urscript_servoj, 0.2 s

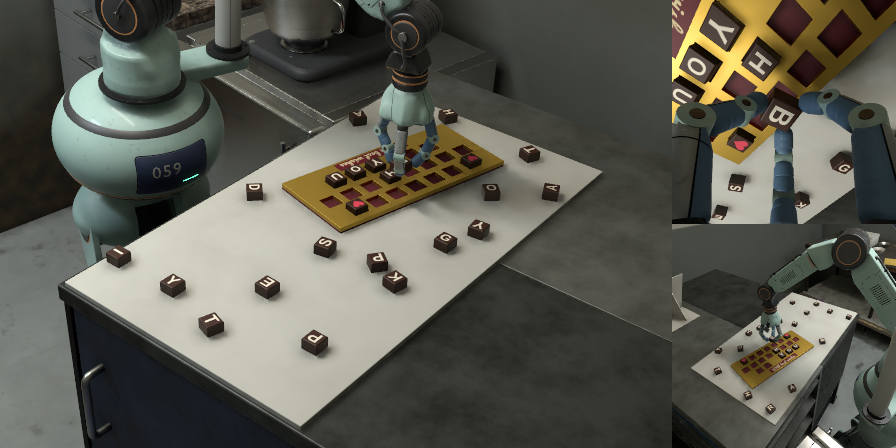R joints -30 34 93 -2 51 16, 468 267 1000, -1 0 -100, 96 26 -1, 30, tips 0 -24 146, 20 12 146, -20 11 146. Torso joints 322. Base. Camera 1744 -713 1962, -69 46 -56, 54 84 3
servoj([-0.5175, 0.5943, 1.6148, -0.0373, 0.8854, 0.2730])
rq_move(200)
set_thumb([0.000, -0.024, 0.146])
set_index([0.020, 0.012, 0.146])
set_middle([-0.020, 0.011, 0.146])
set_torso([0.322])
set_base([0.000, 0.000, 0.0000])

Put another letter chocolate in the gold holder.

servoj([-0.6235, 0.6370, 1.5399, -0.0307, 0.9168, 0.4256])
rq_move(227)
set_thumb([0.000, -0.020, 0.145])
set_index([0.015, 0.009, 0.144])
set_middle([-0.015, 0.009, 0.144])
set_base([0.000, 0.000, 0.0001])
